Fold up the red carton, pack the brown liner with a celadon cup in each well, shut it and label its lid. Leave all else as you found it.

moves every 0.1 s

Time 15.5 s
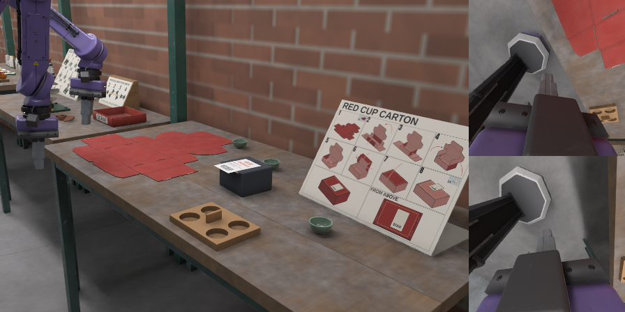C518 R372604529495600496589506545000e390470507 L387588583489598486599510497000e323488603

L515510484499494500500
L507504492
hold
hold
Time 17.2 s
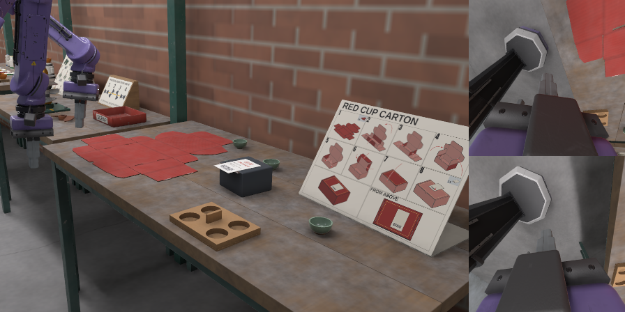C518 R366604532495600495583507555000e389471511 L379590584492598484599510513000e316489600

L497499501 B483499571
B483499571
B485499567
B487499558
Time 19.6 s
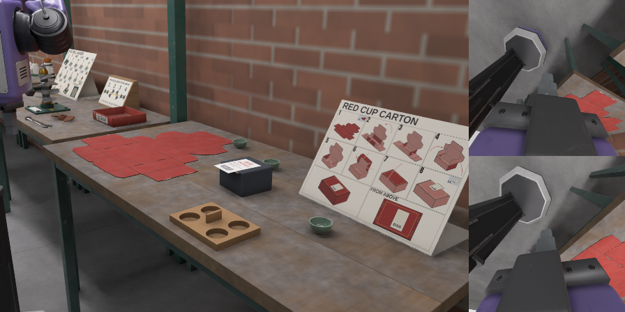C518 R317604610501600493510507599000e348471614 L285590653508598484552510585000e232489612

R502499498 L503499499 B502500493
B504500482
B507500472
R501501502 Le498503500 B510500462
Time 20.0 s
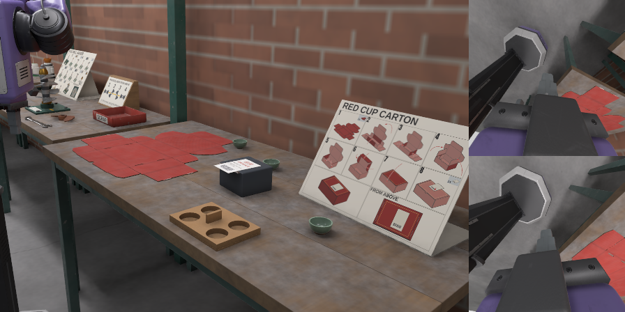C518 R321603611501600493516506599000e350471615 L292590656507598484557510582000e235489617

B512500452
L501500501500501500500 B514500443
R501500499500501500500 L502499499 B516499435
B518499428
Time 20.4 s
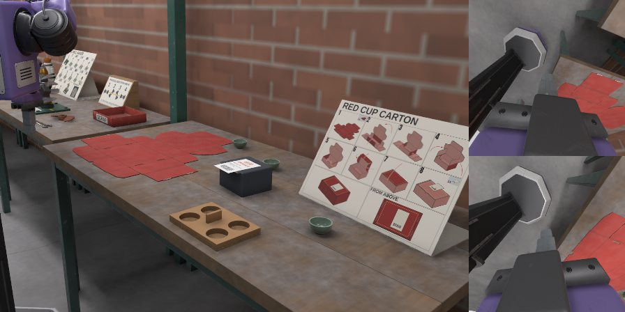C518 R330604615500600493529506595000e361471614 L307590663505598483568509573000e246490633

R501500500 L502500500 B519499422
B521499418
B522499414
B522498411
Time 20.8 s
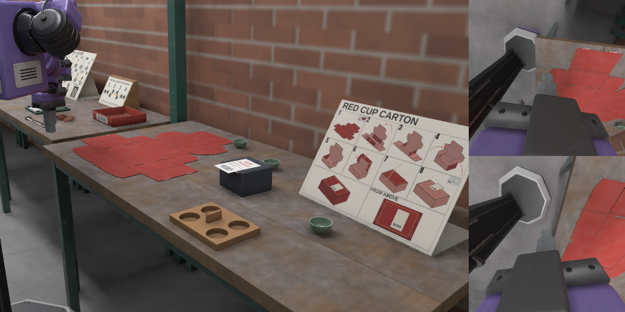C518 R348604618498600493553507585000e375471611 L338590671500598482584510554000e268490654

B522498409
B522498410
B522498413
B522498415
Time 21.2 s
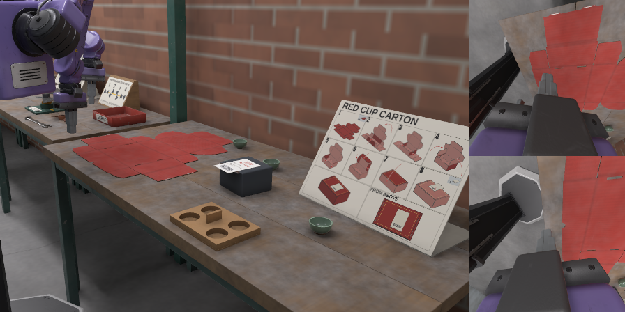C518 R365604617497600494572507569000e390471603 L369590670496598483594510532000e297490671

B521498419
B519499424
B517499431
B516499439
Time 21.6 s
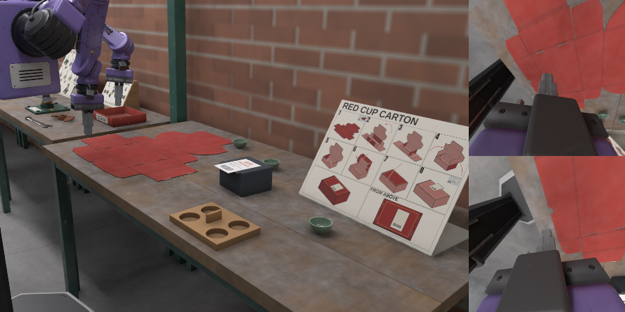C518 R379604613495600495584507553000e401471593 L394590664492598484599510512000e325490680

B514499447
L499500500 B511499456
B508499466
L498500500 B506500476
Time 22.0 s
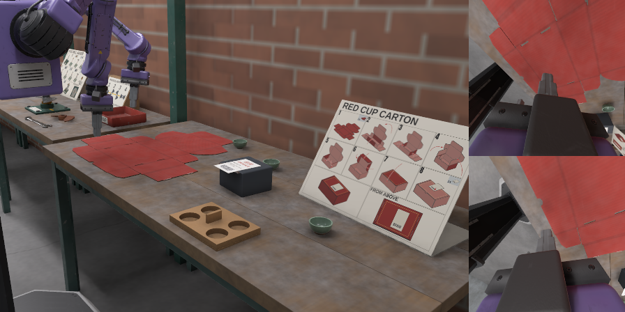C518 R387604609495600496590507543000e407471586 L407590659490598485600510500000e343490683

B504500487
R498500501 L498499501
R499500501
hold
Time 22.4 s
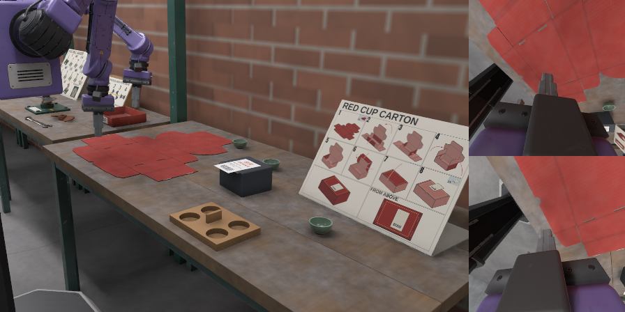C518 R388604609495600496591507542000e408471585 L409590658490598485600510498000e346490683

hold
hold
hold
Re511504497
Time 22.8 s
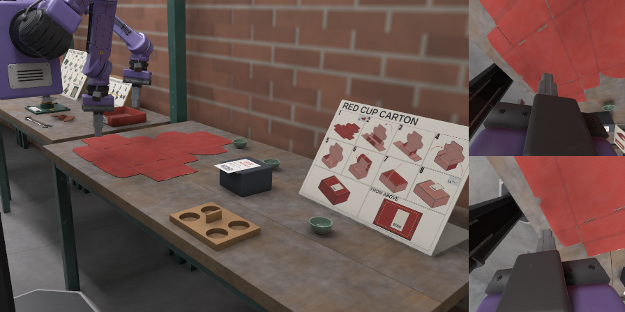C518 R388604609495600496591507542000e408471585 L409590658490598485600510498000e346490683

Re524509494
Re537515490
R500500500e544520487
Re547526484
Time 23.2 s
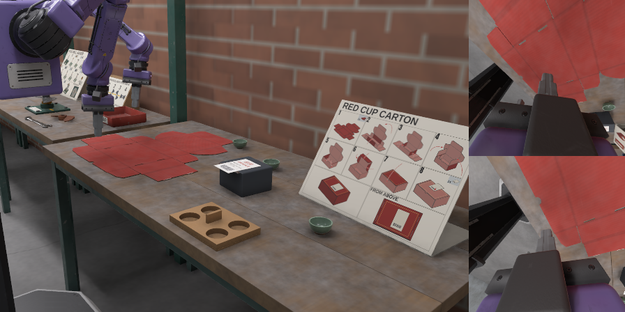C518 R388604609495600495591507542000e418475583 L409590658490598485600509499000e345490683

Re549532481
R497505500500497500500e538533488 L502506496500495503500
R491513500501493499500e519528503 L507517489501486508500
R485523499502487499500 L513532479501476514500
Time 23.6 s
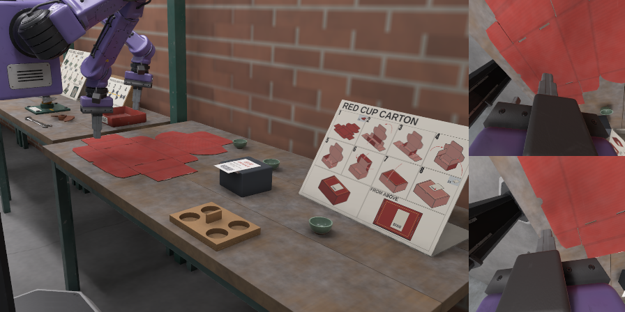C518 R387605609495600495589507544000e432486578 L409592657488598485599513504000e348491682

R481531499503482499500 L518542472502467519500
R482534499503481499500 L519548469502462521500
R483534499503485499500 L518550470502460522500e539559466
R488531499502491498500 L515551475501467518500
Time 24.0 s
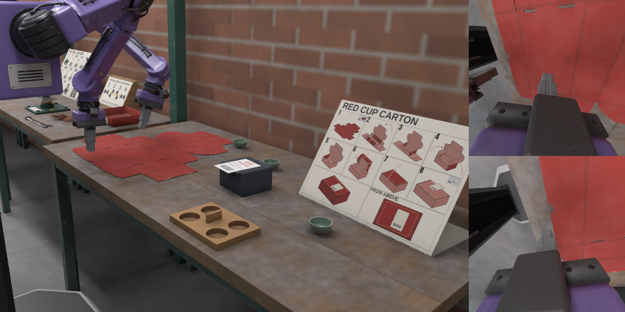C518 R381616608497600498579504562000e427494589 L415607647472594478583535543000e364506669

R492528500502496498500e494527517 L511552481501479511500
R495523501502498498500e501526510 L508548488500490504500
R498519500 L504540494
R499513499501500499500 L502529498
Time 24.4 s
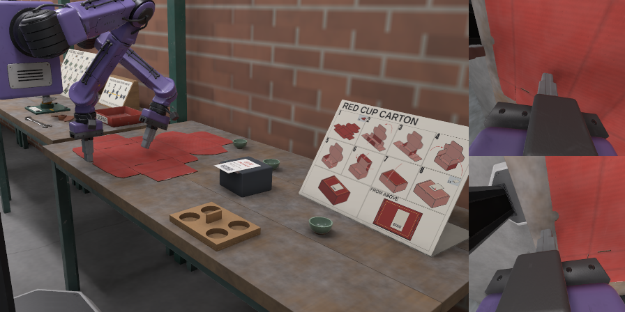C518 R379626608499600500576501565000e426502594 L419625642467590472569543558000e369525662

L500520500
L500513501
L500510501501500500500
L500507501
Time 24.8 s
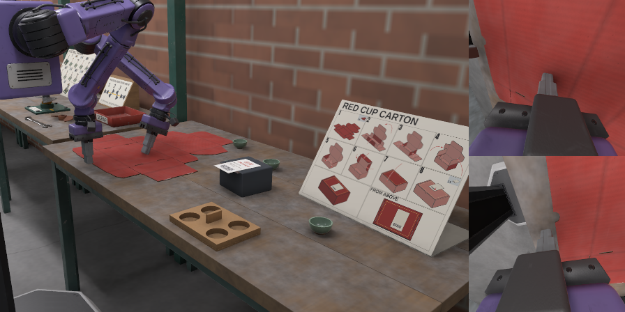C518 R378627608500600500576500565000e426504594 L419629642468591473569542558000e369530660

hold
hold
hold
hold
hold
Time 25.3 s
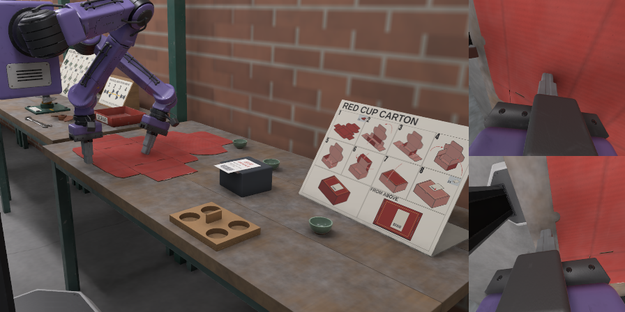C518 R378627608500600500576500565000e426504594 L419629642467591473569542558000e369530660

hold
hold
R503500501
hold
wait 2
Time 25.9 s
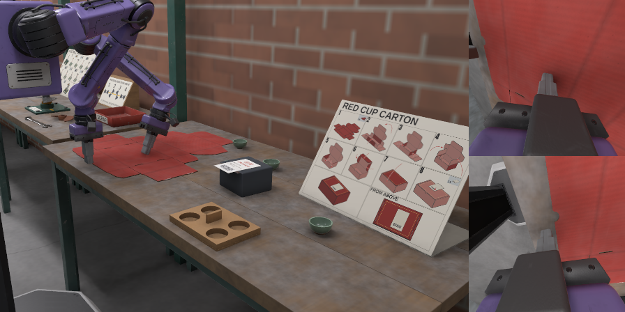C518 R379627608500600500576500565000e426504594 L419629642467591473569542558000e369530660

R501506503 L500507501
R501511505 L500509501
R502512506
R504508505
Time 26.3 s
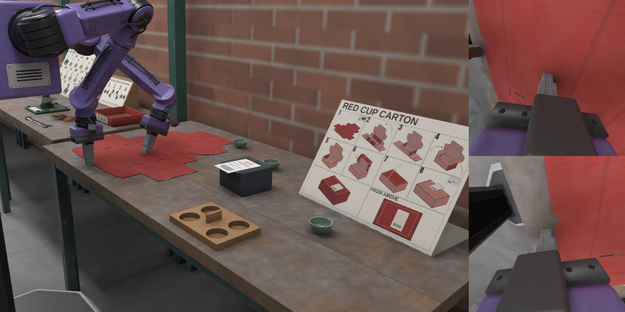C518 R379629609500600500576500565000e425506595 L419629642467591473569542558000e369531660

R506504505
R507502505
R506501505
R505500504
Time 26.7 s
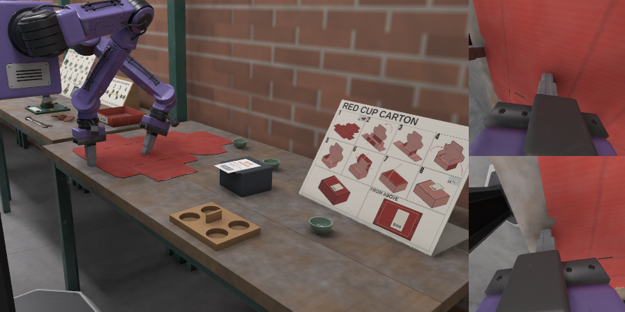C518 R380630610500600500576500565000e426507595 L419629642467591473569542558000e369531660

hold
R504498504
R505495504
R505490504
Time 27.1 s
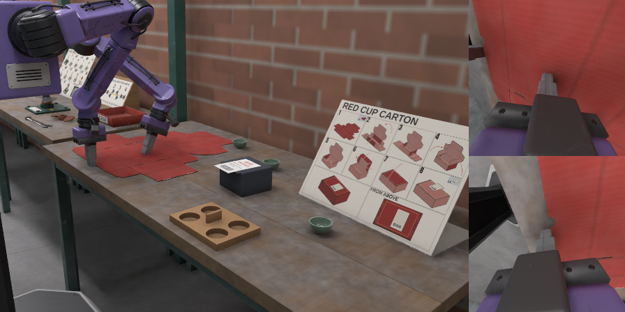C518 R380630610500600499576501565000e426506595 L419629642467591473569542558000e369531660

R506483505
R508477507
R511473509e506477487
R514473512e509478484
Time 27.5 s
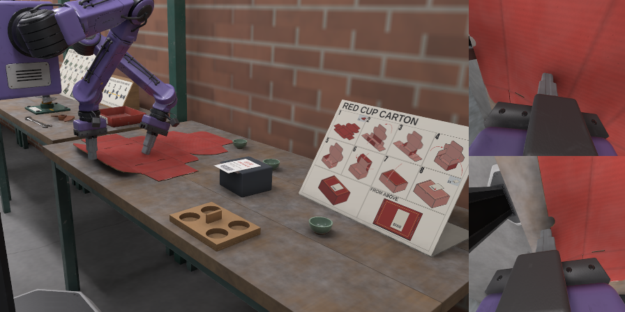C518 R381624611499600499576501565000e427500592 L419629642468591473570542558000e369531660

R516474514
R518478515
R516484514
R511491510
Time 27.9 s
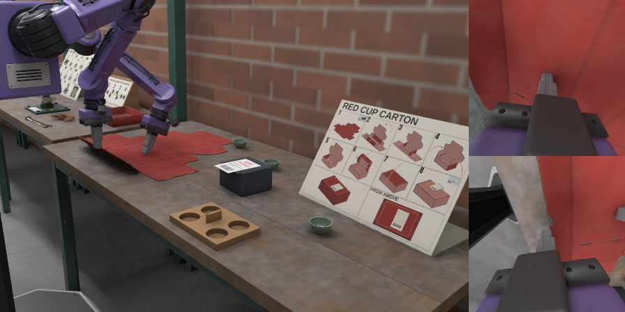C518 R385615615499600499576501565000e430494587 L419629642468591473570542558000e369531660

R501497502
R491502493
R483515486e489507514
R480528483e488520520
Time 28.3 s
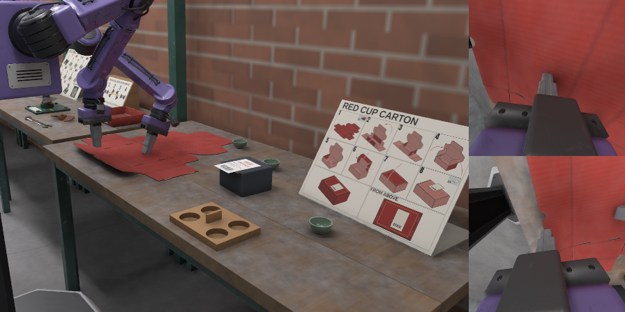C518 R384615614500600500576500565000e428494588 L419629642468591473569542558000e369531660

R484539487
R491541492
R500531500
R506517504
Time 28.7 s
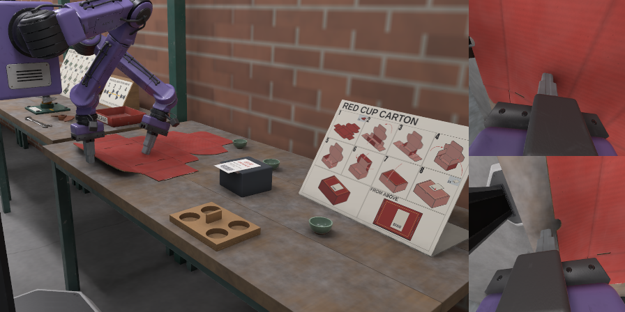C518 R379628610500600500576500565000e424504595 L419629642468591473570542558000e369531660

R509500507
R508489506
R508481507
R510477508
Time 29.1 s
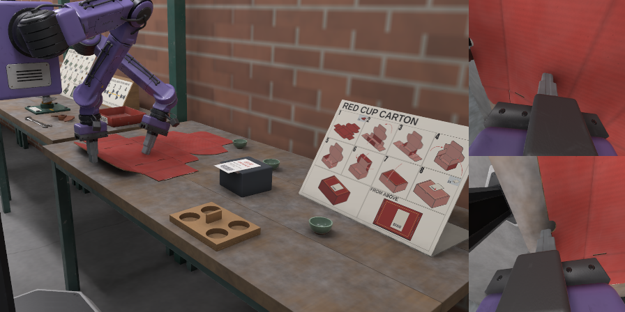C518 R381627611500600500576500565000e425502594 L419629642468591473569542558000e369531660

R514475512e509479485
R518474515e511480482
R522475519e513484481
R525477522e513487481
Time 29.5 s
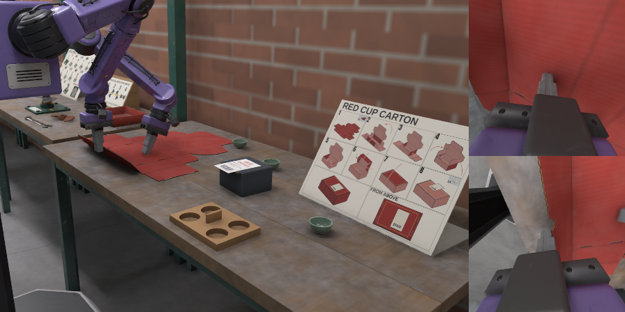C518 R386619615500600500576500565000e428495589 L419629642468591473570542558000e369531660

R528483525e514494483
R530489526501500499500e513499486
R530497527503500497500
R530504526505500494500
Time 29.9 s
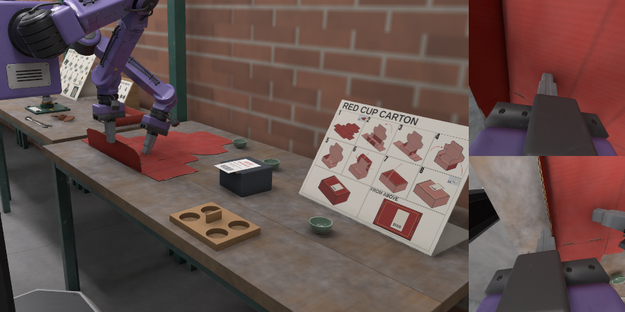C518 R395613623501600501576499565000e432494584 L419629642468591473570542558000e369531660

R530512526508500491500
R528519524510500488500
R524524520511500487500e484508520
R519525516510500488500e485513520
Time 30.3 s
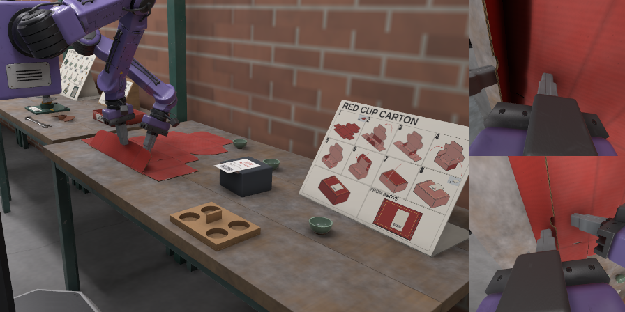C518 R405618631513599511575483564000e429495588 L419629642468591473570542558000e369531660

R513522511507500492500
R510518508
R508517506 L499509500
R507515505
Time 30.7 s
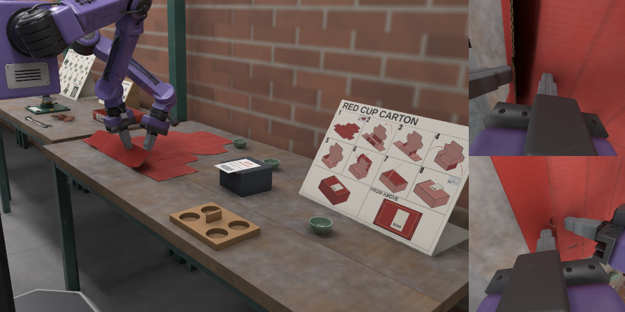C518 R407621633520596518574473562000e426497591 L419629642468591474570541559000e369531660

hold
R505511503
R501501500497500503500
R496490496495500506500
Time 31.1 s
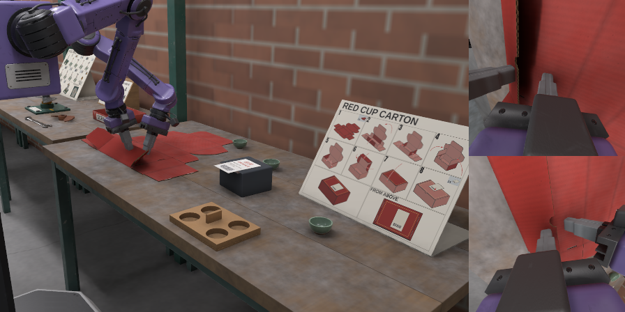C518 R407622633521596518574473562000e426498592 L419629642468591474570541559000e369531660

R488479489491500510500
R481471483489500514500 L498505501
R473468476489500514500e515483476 L495485505502497499500
R470470472490503513540e514485477 L488464512504494498500
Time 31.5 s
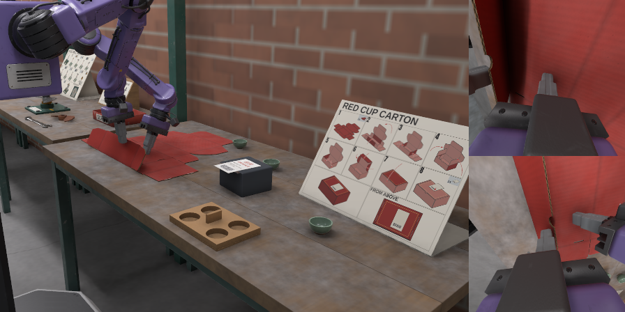C518 R403615629509599508576488564000e429492586 L419629642468591473569542558000e369529661

R481476471492522509540e506483482 L475449524506491497500
R496482472493544505540e499479486 L460448534507490497540
R508487472493561502539e495477487 L446458542507490497540e462429536
R514490473493567501500 L440468546507490497540
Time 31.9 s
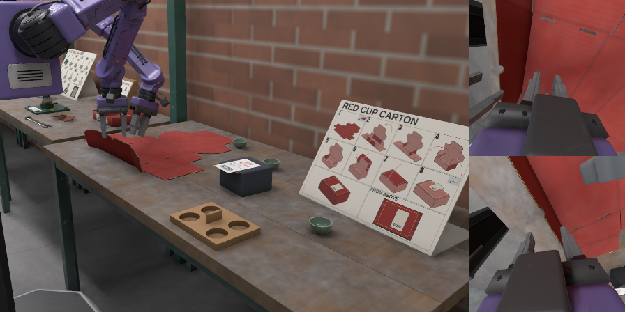C518 R398606619500600497596501529069e430485580 L408612652475594478564534569040e361503672

R516492474492568501500 L438475547506490497530e457442521
R517493474493568501500 L436478544506490498500e458447513
R516494474493568501500 L431483528507490498500e461450504
R515495474493568500480 L428489508507490498480e470453490
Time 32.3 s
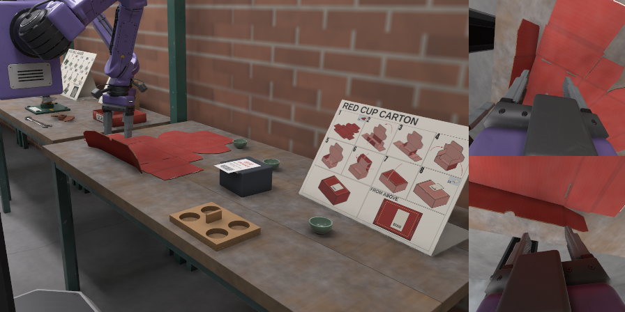C518 R404604610493599492587502450070e428477575 L386605667481597482556525579070e346484678

R514497477493568498500 L430495490507491498500e481459480
R513498479492568496500 L437499482506492498500e492466472
R513499482491567494500 L449501481505493498500e499476472
R512500484491564494500 L461502485503495499500e502484476
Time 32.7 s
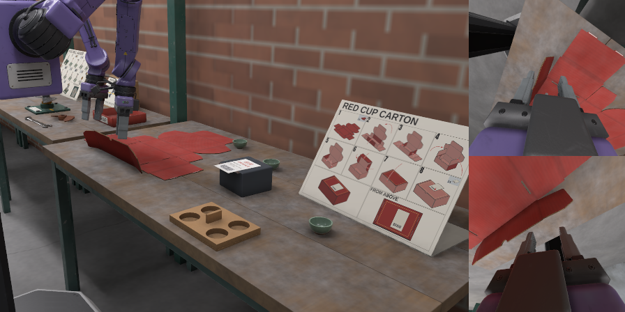C518 R408603603489599491532495405050e423472574 L366604664485598487549518585050e342471670

R508501489494545495500 L477502491502497500500e502492486
R504501494 L489501496e501497494
Le501499499
hold
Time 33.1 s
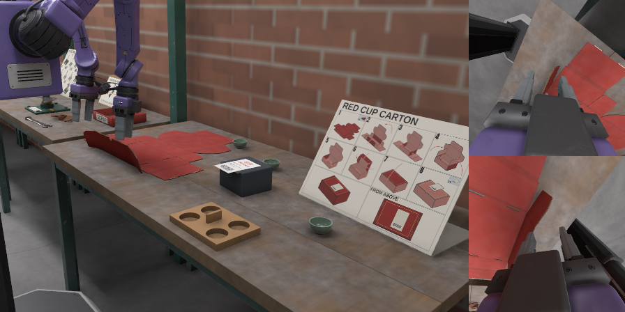C518 R411603599489599489482488402050e420470575 L358604660487599489546516587050e342469667

hold
R500500500
R500500500500500500500
R502500497498512499500
R506501491496534497500
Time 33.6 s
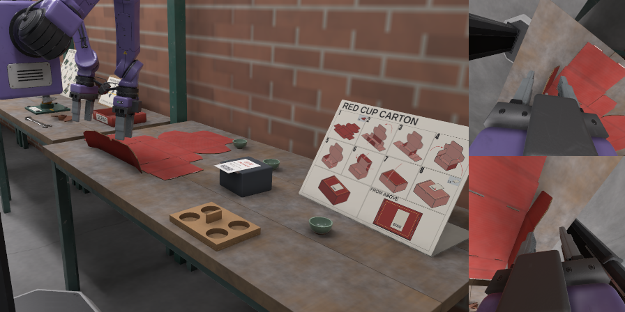C518 R411603599489599489480487403050e419470576 L358604660486598489546516587050e342469667

R510502486493554495500
R511503483492564494500
R511502484492561494500
R510502486493554495500e496499502
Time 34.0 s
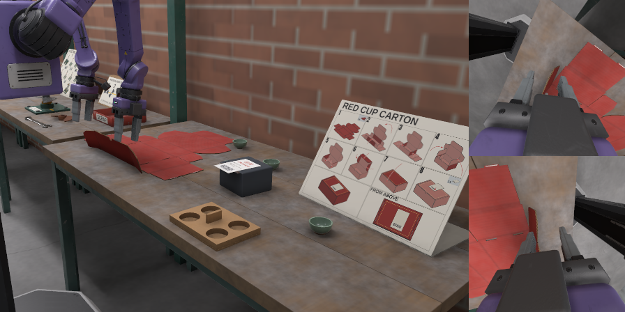C518 R414604594487599489423483438050e416469578 L358604660486598489546516587050e342469667

R508502490495540496500
R504501494
R501501497499508499500
hold
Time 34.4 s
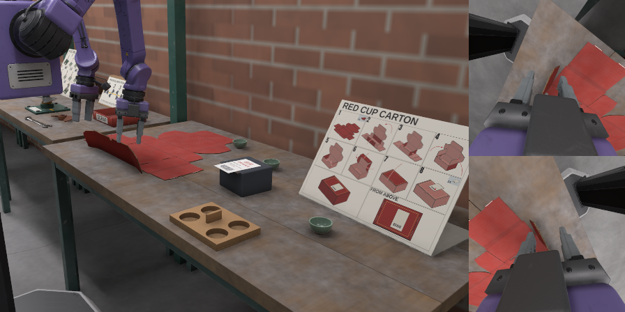C518 R416604592487598489406484469050e415469578 L358604660486598489546516587050e342469667

hold
R500500500
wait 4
R499500499
hold
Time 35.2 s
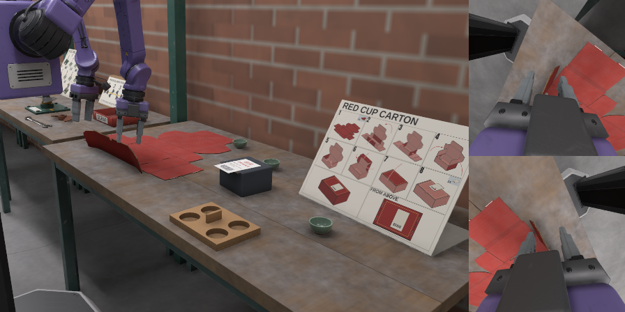C518 R416604591487598489406484469050e415469578 L358604660486598489546516587050e342469667

R499500499
hold
hold
R504505501502495498490 L502506501502504497490
R508511502505490496500 L503512502503509493500
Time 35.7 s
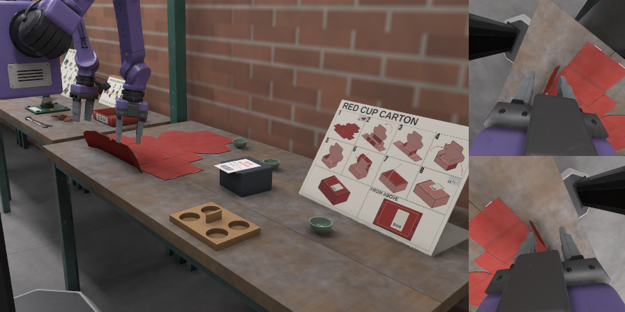C518 R416604591487599489406484468048e415469578 L358604661487599490547515587040e343470667

R511519502507486494500 L504519502505512491500
R511523502508487493500 L504523502506511491500
R507524502508492493500 L504524502506507492500
R504523501506496493460 L502522501505503493460
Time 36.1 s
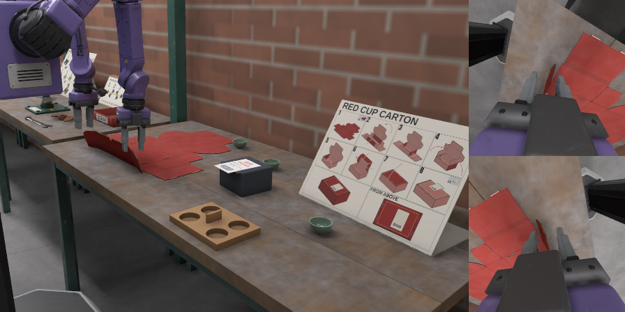C518 R419611592495600495411493455040e416474583 L360611661495600496558506581040e351474661

R502516500504499495500 L501515501
L499508500502500498500
hold
L500505501
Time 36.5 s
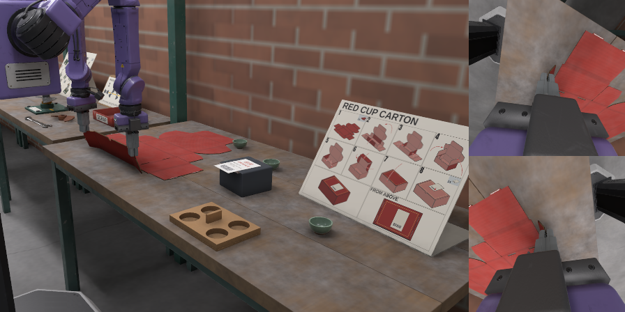C518 R419614592501600501412501453003e416476586 L360614661501600500560499580003e355476658

hold
R503505502499499501500 L502505503500501501500
R510504507499491500500 L507504508500509501500
R518503514499479500500 L515503515500520501500
